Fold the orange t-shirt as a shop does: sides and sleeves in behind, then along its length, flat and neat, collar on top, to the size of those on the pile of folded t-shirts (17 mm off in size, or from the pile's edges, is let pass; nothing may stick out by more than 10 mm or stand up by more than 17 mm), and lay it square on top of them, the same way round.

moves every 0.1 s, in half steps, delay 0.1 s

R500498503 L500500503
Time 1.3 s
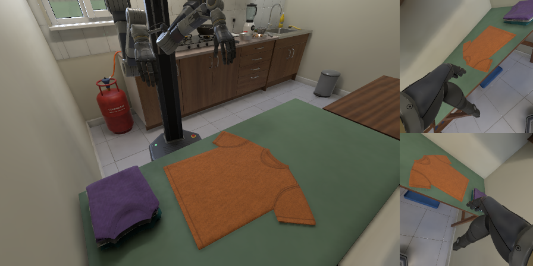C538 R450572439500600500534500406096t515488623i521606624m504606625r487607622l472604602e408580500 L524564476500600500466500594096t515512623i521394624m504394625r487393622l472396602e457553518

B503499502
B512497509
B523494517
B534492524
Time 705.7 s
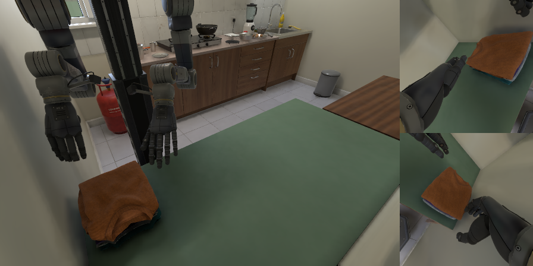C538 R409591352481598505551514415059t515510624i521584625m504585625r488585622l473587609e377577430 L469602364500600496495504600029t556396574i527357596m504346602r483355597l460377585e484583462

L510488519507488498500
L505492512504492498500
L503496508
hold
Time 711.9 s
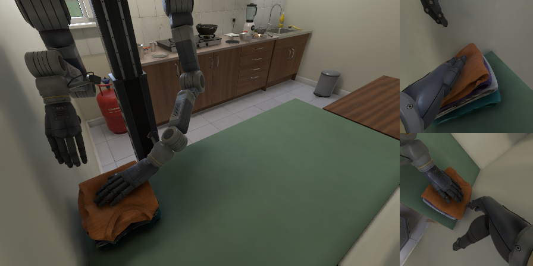C538 R409592352481598505551514415096t515488623i521603625m504606625r487607622l472604602e377577430 L440634341470592477572538557029t556396574i527356596m505346601r483355598l460377585e492578439

hold
hold
L502506504504500496500
L502508504r499501501
Li499503503
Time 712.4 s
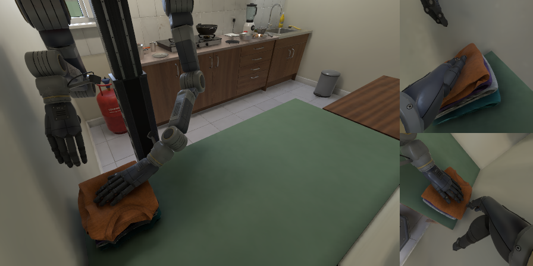C538 R409591352481598505551514415096t515488623i521603625m504606625r487607622l472604602e376577430 L440634342470593477573538558029t556396574i527356597m504346602r483356598l460377585e492578439

Lm499504504
L502510504r500501501
hold
hold
Li500503504m500504505
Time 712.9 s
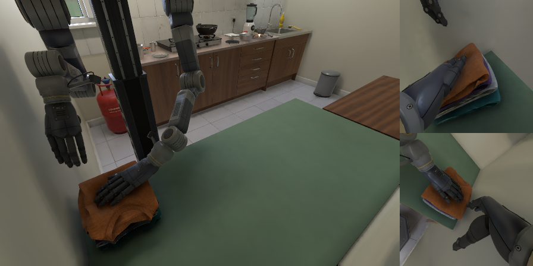C538 R409591352481598505551514415096t515488623i521603625m504606625r487607622l472604602e377577430 L440634342470593477573538557029t556396574i526356596m504346601r482355597l460377585e492578438

L502510504
L505510507
L506510508i500504504r500501502
L507510507m500505506
L507508507
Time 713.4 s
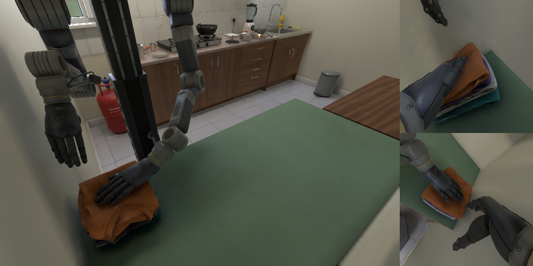C538 R409591352481598505551514415096t515488623i521603625m504606625r487607622l472604602e377577430 L441634342470593477573538557030t556396574i527356596m504346601r482354597l460377585e492578439

L508508509i500505505m500506506
L508510509
L508510509
L508510509
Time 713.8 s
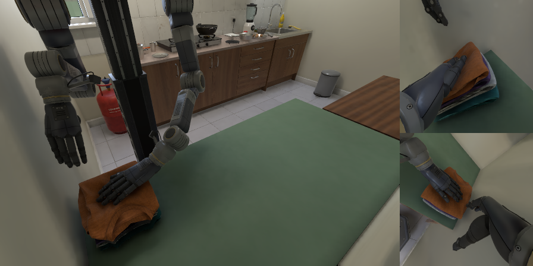C538 R409591352481598505551514415096t515488623i521603625m504606625r487607622l472604602e377577430 L442634342470593477573538557029t556396574i526357596m504346602r482354597l460377585e492578440

L508508509
L508508509
L508508509
L506508508r500502502
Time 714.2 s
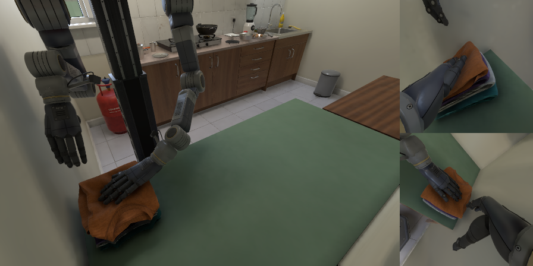C538 R409592352481598505551514415096t515488623i521603625m504606625r487607622l472604602e377577430 L443634343470593477573537558029t556396574i526357597m504346602r482354597l460377585e492578441

hold
L503510505r500503502
Lm500506506
hold
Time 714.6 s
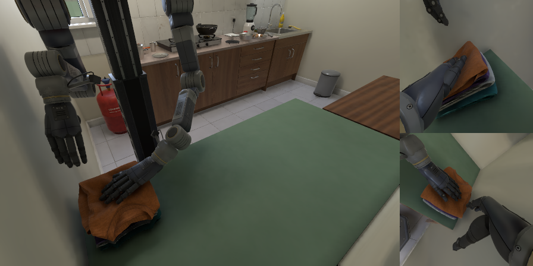C538 R409591352481598505551514415096t515488623i521603625m504606625r487607622l472604602e377577430 L443634343470593477573537558029t556396574i526357597m505346601r482355597l460377585e492579441

Lm499506506r499503503
Li501503505
hold
Lr500502503
Li501503503m500505507
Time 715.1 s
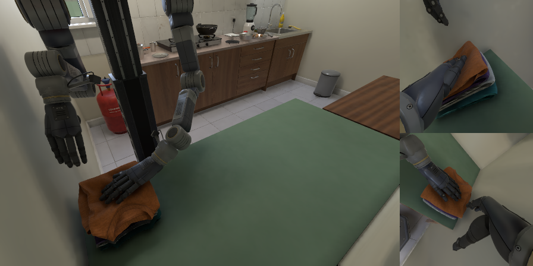C538 R409591352481598505551514415096t515488623i521603625m504606625r487607622l472604602e377577430 L444634343470593477573538557029t556396574i527356597m504347602r482355597l460377585e492579441

Li501502502
Li501503503
Lt500501500m499504504
L500510506
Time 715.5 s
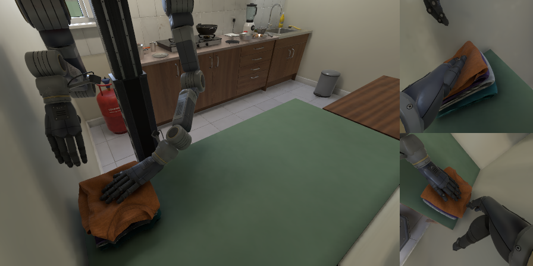C538 R409591352481598505551514415096t515488623i521603625m504606625r487607622l472604602e377577430 L444634344470593477573538557029t556396574i527357597m505347602r482355597l460377585e492579441

Lm499503503
Lm499504504
Lt499499500m499504503
Lm499504503
Lm499504502
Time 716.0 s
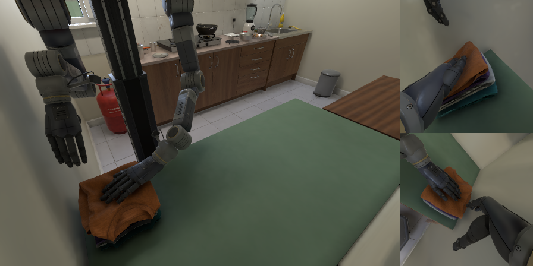C538 R409591352481598505551514415096t515488623i521603625m504606625r487607622l472604602e377577430 L444634344470592476573538557029t555397574i527357598m505347603r482356598l460377585e492579441

Lt501500500i500502502
Lm499501499
Lm499503502r500501502
Lm500505504
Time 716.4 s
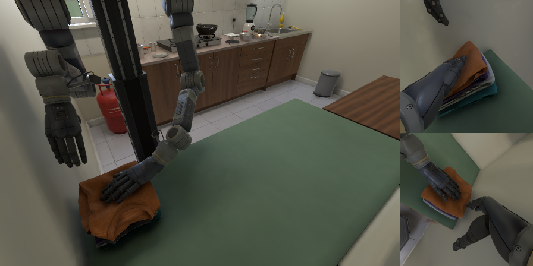C538 R409591352481598505551514415096t515488623i521603625m504606625r487607622l472604602e377577430 L444635344470593477573538557029t556396574i527356597m504346600r482355597l460377585e492579441

Li500503503m500504504
Lm500504504r500501501
Lm500503505r499500500
Lm500504506
Li500503503r499500499
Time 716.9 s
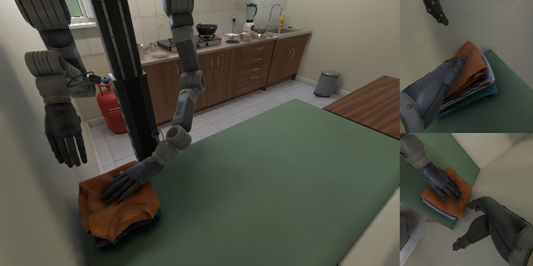C538 R409591352481598505551514415096t515488623i521603625m504606625r487607622l472604602e377577430 L444635344470593477573538558029t556396574i527356596m504347600r482355597l460377585e492579441

Lm500505506r500501500
Lt499500500r500501499
Li500503503r500500499
Lr500500498
Lr500500497
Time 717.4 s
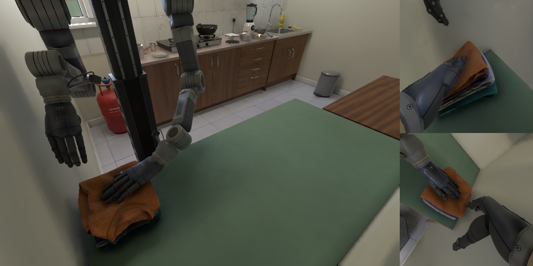C538 R409591352481598505551514415096t515488623i521603625m504606625r487607622l472604602e377577430 L444634344470593476573538557029t555396574i527357597m504347602r482355598l460377585e492579441

Li500502503r499499496
Lt501500500r499498495
Lr500500498
Lr500499500
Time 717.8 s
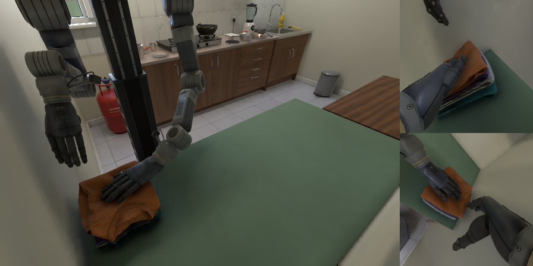C538 R409591352481598505551514415096t515488623i521603625m504606625r487607622l472604602e377577430 L444635344470593477573538557029t556396574i527357597m504347602r482353593l460377585e492579441

hold
Lr500500502
Lm500505506r500503504
Li500502502
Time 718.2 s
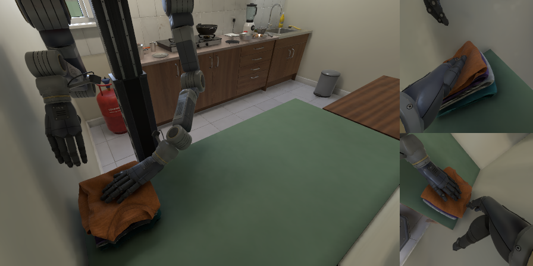C538 R409591352481598505551514415096t515488623i521603625m504606625r487607622l472604602e377577430 L444635344470593477572538558029t556396574i527357597m504346602r482353594l460377585e492579441

hold
Lt499500500
Lr501501502
hold
hold
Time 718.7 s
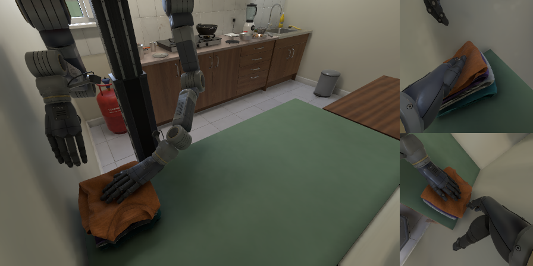C538 R409591352481598505551514415096t515488623i521603625m504606625r487607622l472604602e377577430 L444635344470593477572538558029t555396574i527357597m504346602r482354596l460377585e492579441

hold
Lm500505505r500502502
Lt501500501
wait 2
Lt501500500
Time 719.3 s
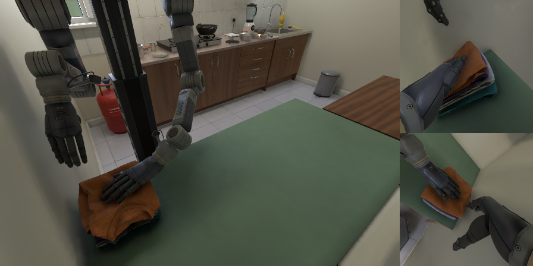C538 R409591352481598505551514415096t515488623i521603625m504606625r487607622l472604602e377577430 L444635344470593477572538558029t556396575i527357597m504347602r482355597l460377585e492579441

Lt499500500
Lt501500500
Lt497499500r501502502
Lt495498500
L499508504t496498500
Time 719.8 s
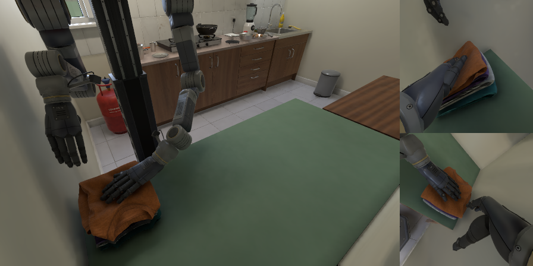C538 R409591352481598505551514415096t515488623i521603625m504606625r487607622l472604602e377577430 L444635344470593477572538558029t556396575i527357597m504347602r482355597l460377585e492579441

L499502504t499500500
L499492504
L499480504t503501500r500501502
L500466503t496498500
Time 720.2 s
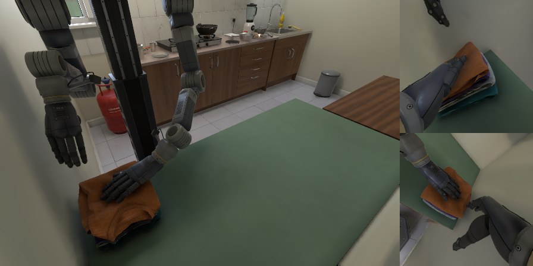C538 R409592352481598505551514415096t515488623i521603625m504606625r487607622l472604602e377577430 L444633344471593477573537558028t555396574i527358598m504349604r483356598l460377585e492579442

L502458504503496497500t498499500i500499499r500499500
L507456507503490497500m500498498r500499499
L521456513504482496500t499500500i500498498m500496496
L532460521505476494500t501500500i500499499m500496496r500499498
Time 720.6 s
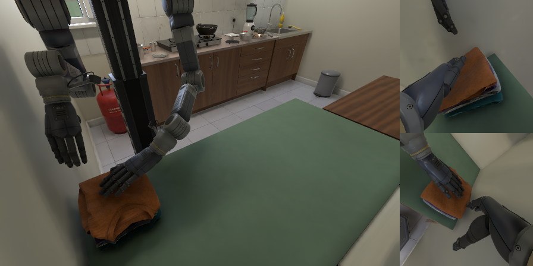C538 R409591352481598505551514415096t515488623i521603625m504606625r487607622l472604602e376577430 L445624345474594478570534562026t554395575i527357598m504350605r483355598l460377585e493580445

L543464527505476494500t502501500r500500499
L547468531505476494500
L541470529507476493500t499500500
L535472523508476494500
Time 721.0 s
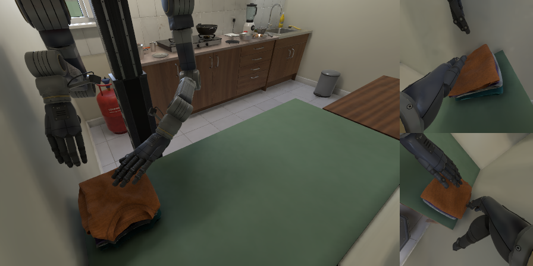C538 R409591352481598505551514415096t515488623i521603625m504606625r487607622l472604602e376577430 L455617350483596478559528576029t555396575i527357597m504347602r483355597l460377585e488582455

L530474521508476497500t501500500
L527476521508474497500
L524476521510474495500
L521474521511474496500
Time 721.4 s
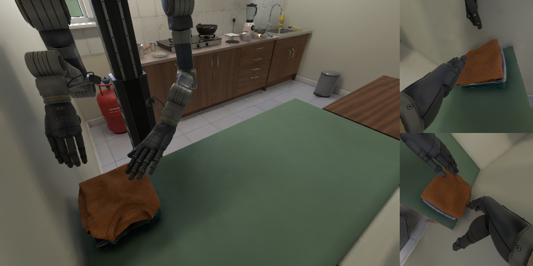C538 R409591352481598505551514415096t515488623i521603625m504606625r487607622l472604602e377577430 L462611355490598481543522588029t556396574i527357597m504347602r483355597l460377585e485583461

L520476520510476498500
L518478519510476498500
L516480522510476498500
L513480522508476497500
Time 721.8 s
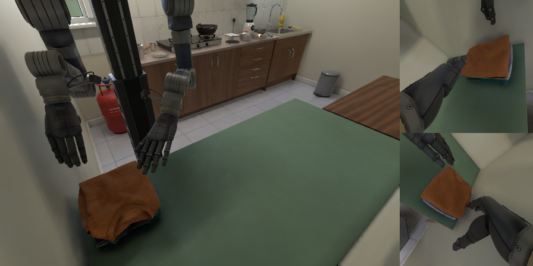C538 R409591352481598505551514415096t515488623i521603625m504606625r487607622l472604602e377577430 L467606359494599487526514596029t556396574i527357597m504347602r483355597l460377585e483583463

L513480522510474495500
L511482521511474496500t501500500
L510482519510476498500
L507484519510476498500t499500500
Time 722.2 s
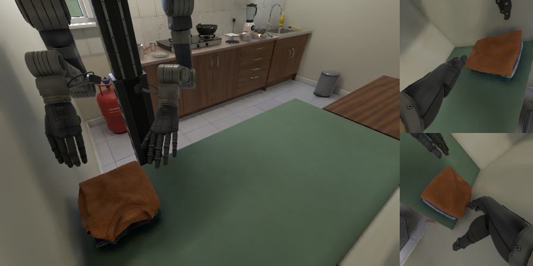C538 R409591352481598505551514415096t515488623i521603625m504606625r487607622l472604602e377577430 L470602364499600494507506600030t557396574i527357597m504347602r483355597l460377585e483583464

L505488518508478497500t497499500
L502492515507482498500
L499494513506486500500t499499500
L501496508504492498500t501500500
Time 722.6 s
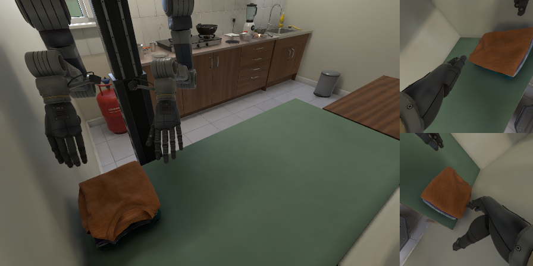C538 R409591352481598505551514415096t515488623i521603625m504606625r487607622l472604602e377577430 L471600367500600500491500600029t554396574i527357597m504347602r483355597l460377585e484583462

L499496504501496499500
Lt501500500
Lt501501500
L500500503t499500500
Lt497499500
